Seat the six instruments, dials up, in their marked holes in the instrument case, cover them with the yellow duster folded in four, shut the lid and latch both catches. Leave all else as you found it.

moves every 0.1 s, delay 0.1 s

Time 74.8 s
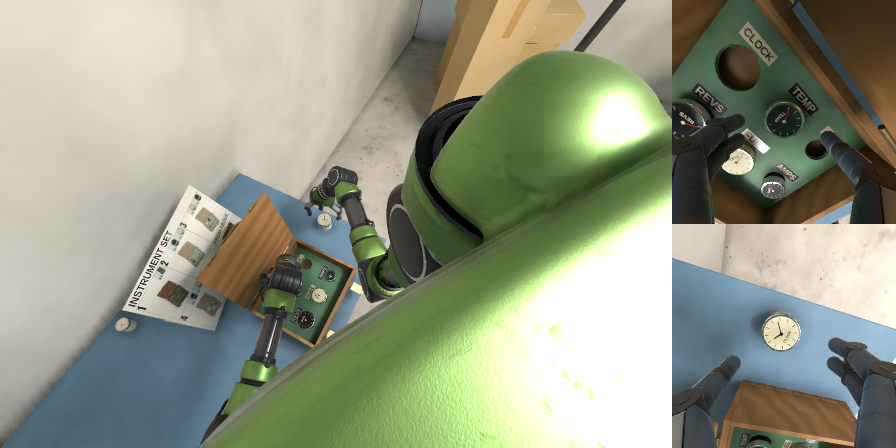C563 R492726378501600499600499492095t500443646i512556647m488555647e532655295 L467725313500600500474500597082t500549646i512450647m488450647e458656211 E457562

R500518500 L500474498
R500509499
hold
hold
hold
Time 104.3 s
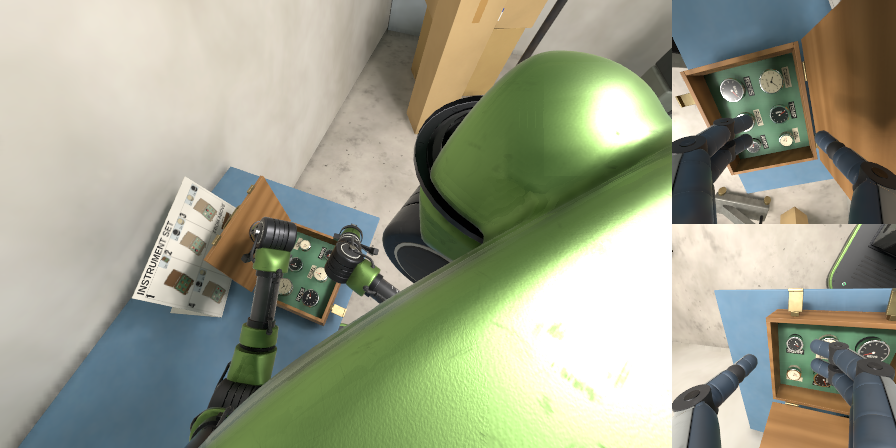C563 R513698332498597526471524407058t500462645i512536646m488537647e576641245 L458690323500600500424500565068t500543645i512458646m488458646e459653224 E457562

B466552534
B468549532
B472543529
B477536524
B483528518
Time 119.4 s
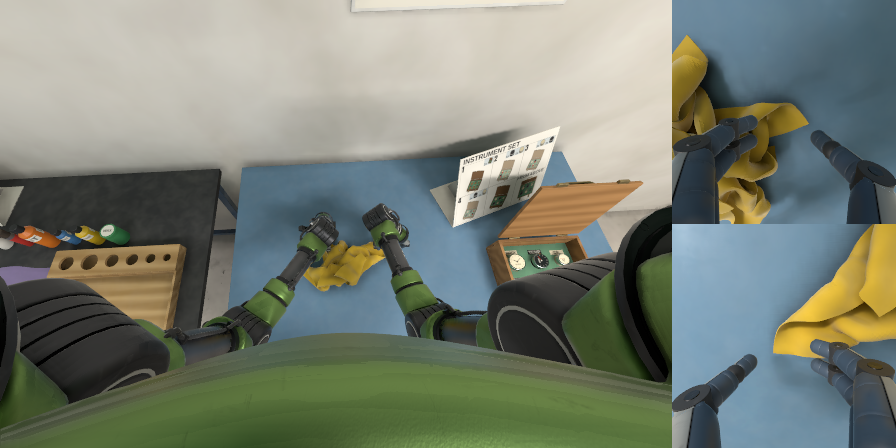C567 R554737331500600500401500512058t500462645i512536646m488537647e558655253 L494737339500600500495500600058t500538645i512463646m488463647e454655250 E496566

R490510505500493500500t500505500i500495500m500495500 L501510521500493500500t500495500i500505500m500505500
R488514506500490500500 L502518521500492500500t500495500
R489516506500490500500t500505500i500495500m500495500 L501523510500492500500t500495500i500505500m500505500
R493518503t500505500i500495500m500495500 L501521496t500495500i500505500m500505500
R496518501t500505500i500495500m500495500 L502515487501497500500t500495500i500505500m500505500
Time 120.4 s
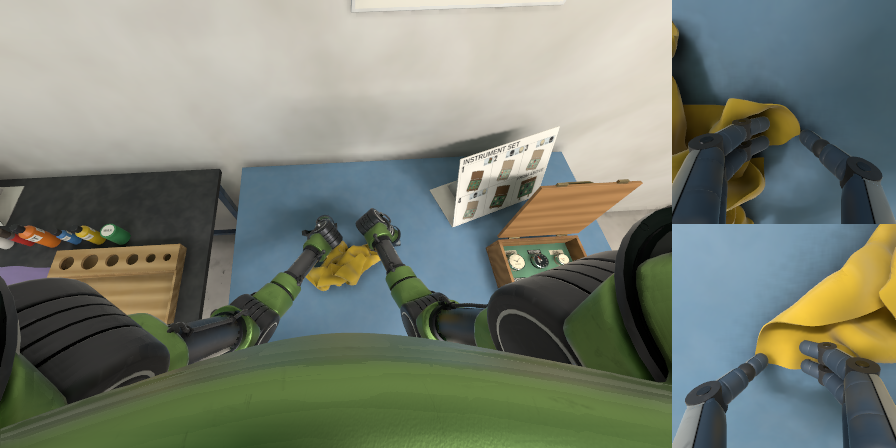C567 R550747334500600500400500500031t500475645i512524646m488524646e556655260 L495747341501600500484500599030t500524645i512477646m488478646e458654257 E496566

Rt500505500i500496500m500496500 Lt500495500i500504501
Rt500505500i500496500m500496500 Lt500495500m500503501
Rt500505500 Lt500495500i500504500m500504500
Ri500497501m500497501 Lt500495500i500504500m500504500
Rt500504500i500497501m500497501 Lt500495500i500504500
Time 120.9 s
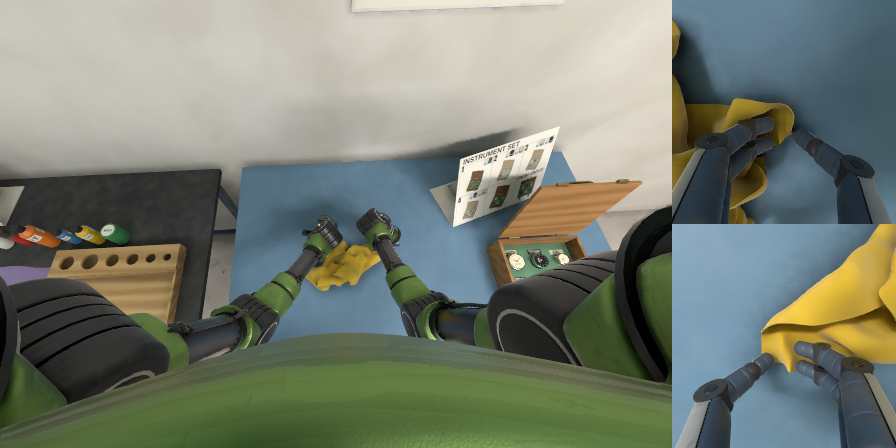C567 R550747334500600500400500500021t500481645i512519646m488520646e556655260 L495747341501600500484500599020t500519645i512482646m488482646e458654257 E496566

Rt500504500i500497501m500497501 Lt500495500i500504501m500503501
Rt500504500i500496500m500496500 Lt500495500m500503501
Rt500504500i500496500 Lt500495500i500504501m500503501
Rt500504500i500496500m500497500 Lt500495500i500504500m500504500
Rt500504500i500497501m500497501 Lt500495500i500504500m500504500
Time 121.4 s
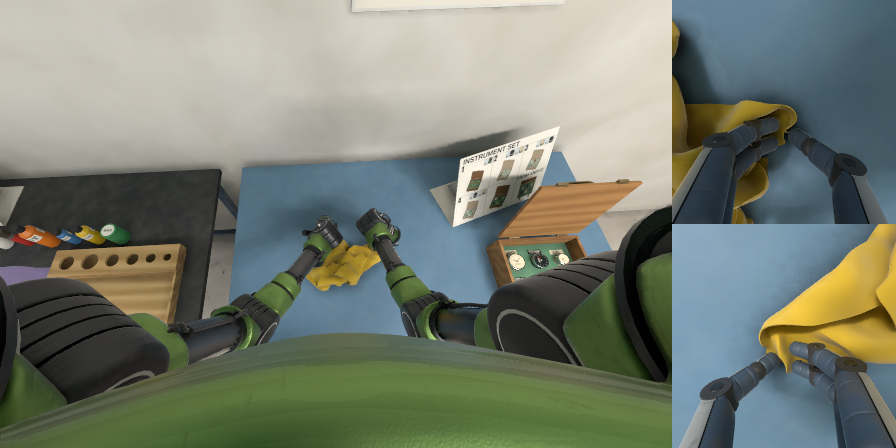C567 R550747334500600500400500500011t500486645i512514646m488515646e556655260 L495747341501600501484500599008t500513645i512487646m488487646e458654257 E496566

Rt500504500i500497501m500497501 Lt500495500i500504500
Rt500504500i500497501m500497501 Lt500495500i500504501m500503501
Rt500504501i500496501m500497501 Lt500495500m500503501
Rt500504500i500496500m500496500 Lt500494500i500504501m500504501
R501503498t500505500i500496500 L499504497t500498499i500499500m500505500
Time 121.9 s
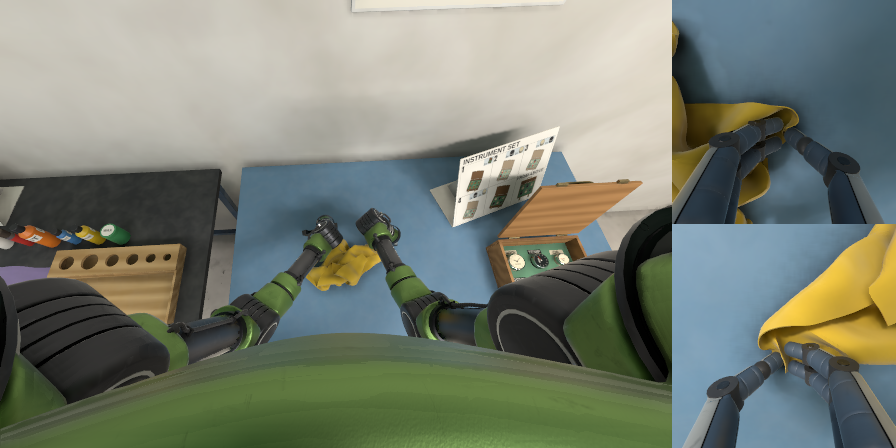C567 R550746334500600500400500500001t500491646i512509646m488510646e556655260 L495746341501600501484499599001t500509646i512490647m488491647e458654257 E496566

R501499498t500506499i500495500m500495500 L499500498m500506500
R500493498 L499495498i500499499m500506499
R500487498t500501499i500494500m500495500 L499487499t500498499i500501500m500501500
R500481498i500499499m500494499 L499481499t500489495i500509497m500506496
R500480498m500493499 L499480498t500480489i500516493m500513492
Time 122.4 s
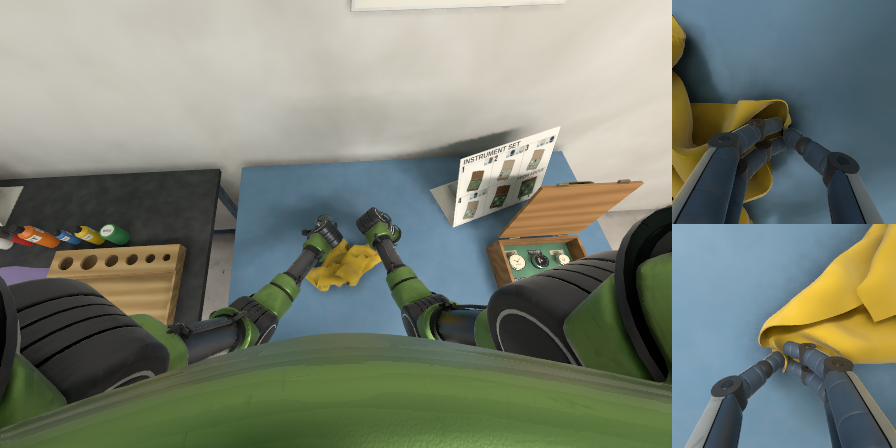C567 R550743333501600500400501500000t500491647i512506648m488507647e556655256 L495743340500600500484500599000t500506645i512492646m488497646e457654254 E496566

R500483498m500493499 L499484498t500476485i500520490m500518489
R500489499t500511495i500489496m500492496 L500489499i500517491
Rt500521489i500482492m500486492 Lt500481488
Rt500528483i500476488m500480488 L500497500
Rm500481489 Lm500516492
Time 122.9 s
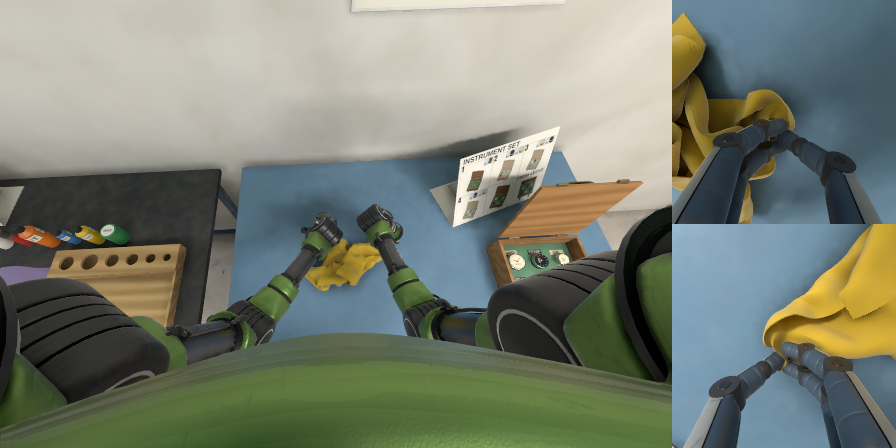C567 R550739333501600500400501500000t500493646i512505647m488504647e557655256 L495739340500600500484500599000t500502643i512495645m488499645e456654253 E496566

R499499499t500526484
hold
hold
Lm500515491
L500501502
L499502506
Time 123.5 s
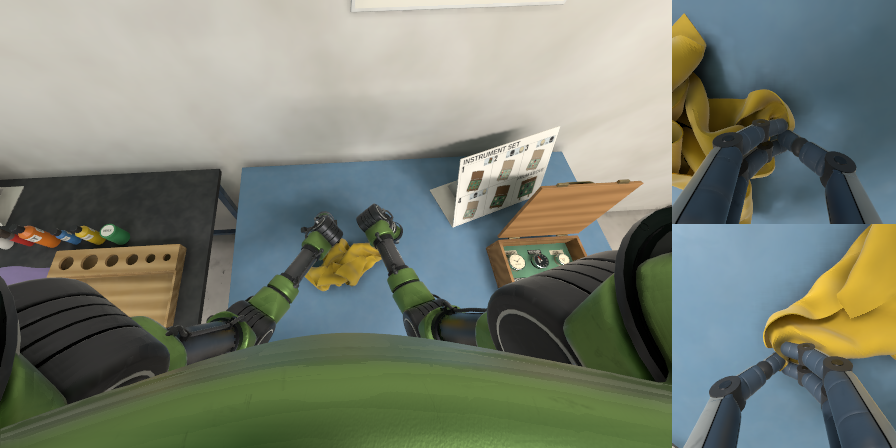C567 R550739333501600500400501500000t500493645i512505647m488503646e557655255 L495739340500600500484500599000t500502643i512495645m488499645e456654253 E496566

L498504514
L498506522
L497508528
L497509532
L497508532
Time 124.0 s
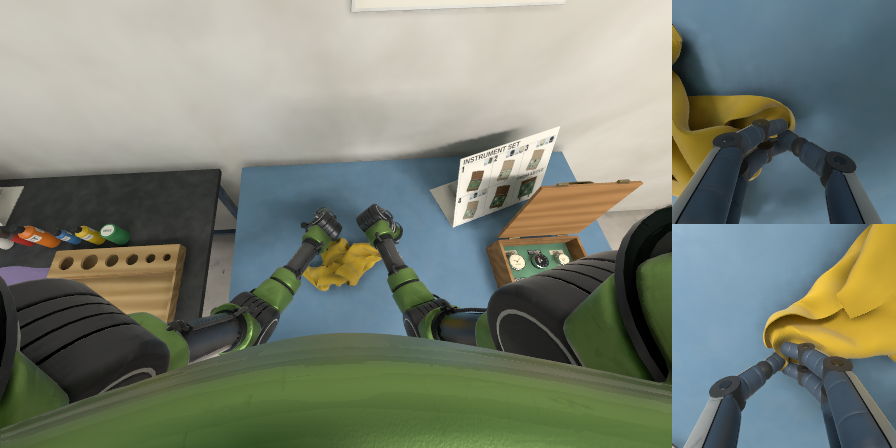C567 R550739333501600500400501500000t500493645i512505647m488503646e557655255 L494741347500600500484500599000t500502643i512495645m488500645e458653259 E496566

L497507530
L498505524
L498504518
L499503511
hold
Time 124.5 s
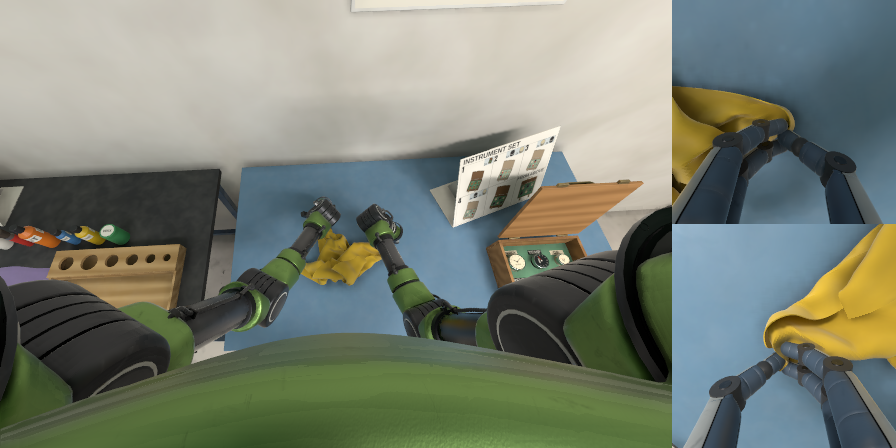C567 R550739333501600500400501500000t500493645i512505647m488503646e557655255 L493744358500600500484500599000t500502643i512495645m488500645e463649271 E496566

hold
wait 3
Lt500485491i500512494m500511494
L499498499t500505499i500495499m500492499
Lt500525503i500476502m500471502
Lt500532503i500469502m500465502
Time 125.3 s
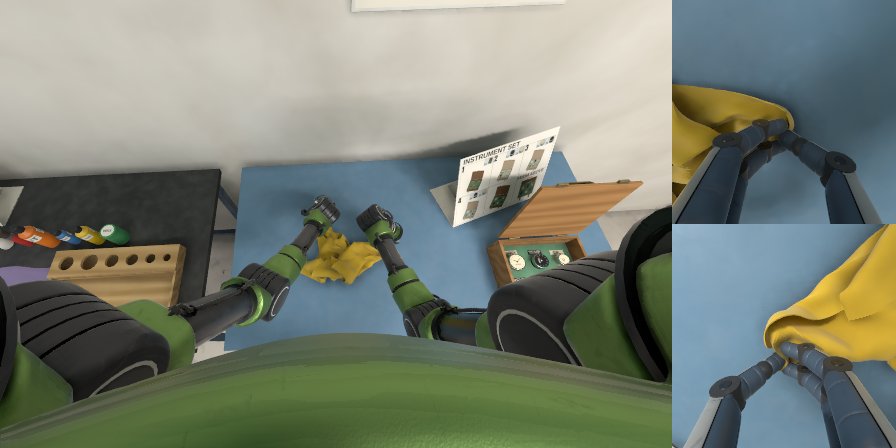C567 R550739333501600500400501500000t500493645i512505647m488503646e557655255 L493744360500600500484500599000t500503642i512494644m488496644e463649272 E496566

L500498499t500530503i500471502m500471502
Lt500519501i500484500m500484500
L500497499t500509500
L500497499
L500495499
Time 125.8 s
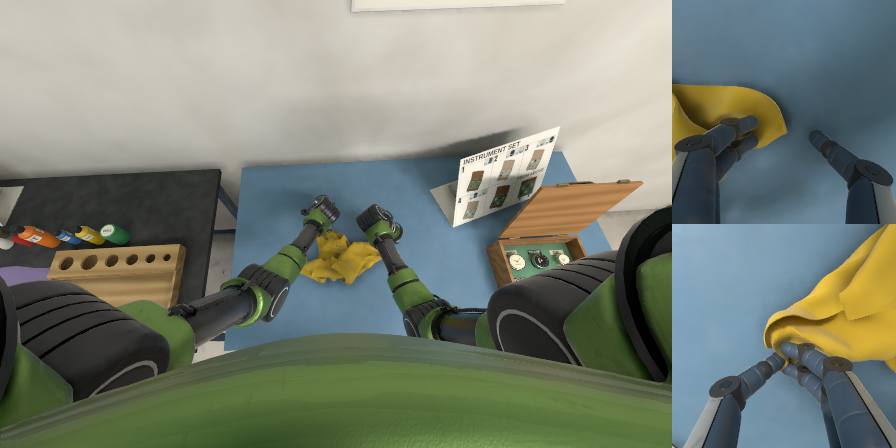C567 R550739333501600500400501500000t500493645i512505647m488503646e557655255 L493744360500600500484500599056t500537646i512464647m488464647e463649272 E496566

L500494499
L500493499
L499492499
L499490499
L499489499
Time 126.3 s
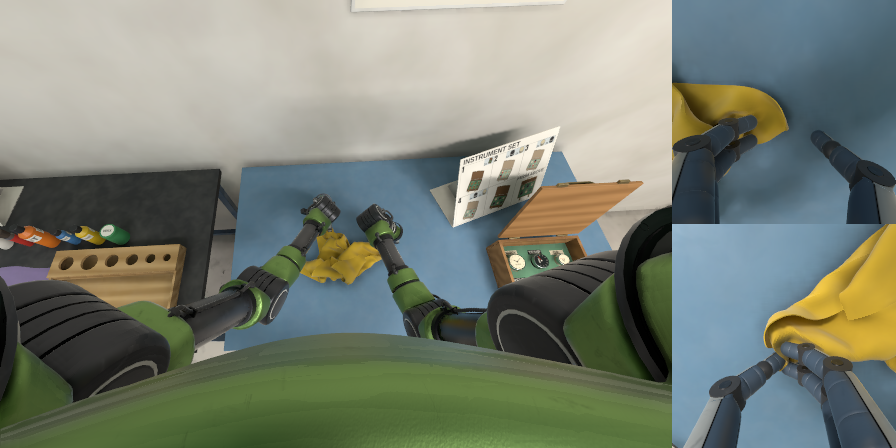C567 R550739333501600500400501500000t500493645i512505647m488503646e557655255 L493741360500600500484500599058t500538646i512463646m488463647e463649271 E496566

L500490499
L500490499
L500491499
L500492499
L499494499
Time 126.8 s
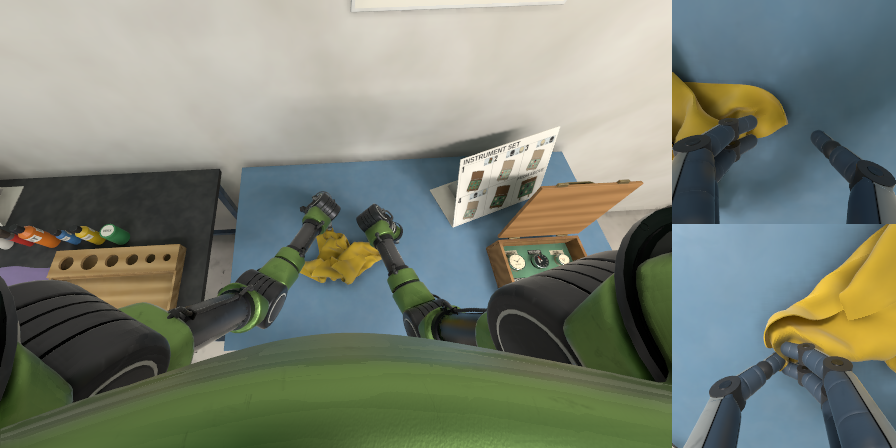C567 R550739333501600500400501500000t500493645i512505647m488503646e557655255 L493738360500600500484500599058t500538646i512463646m488463647e462650269 E496566

L500495499
hold
L500497499
hold
hold
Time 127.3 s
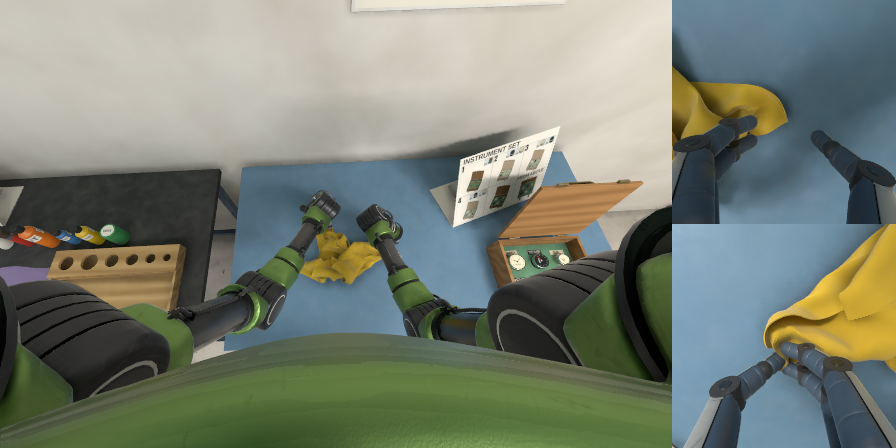C567 R550739333501600500400501500000t500493645i512505647m488503646e557655255 L493736360500600500484500599058t500538646i512463646m488463647e462650268 E496566

hold
L495500496500509500500
L490500492500519500500
L486500489500526500500
L487499489501527500500
